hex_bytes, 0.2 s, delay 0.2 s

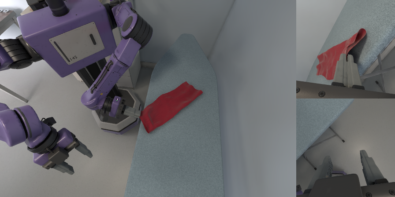R -244 476 34, 30 91 -30, -72 0 -70, 59. L -72 582 240, 92 34 -20, -39 88 -29, 2. Camera 1512, -4 87 48, 100 4 0

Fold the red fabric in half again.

8008008008008008005FA82276F81079D7F67B3FFF
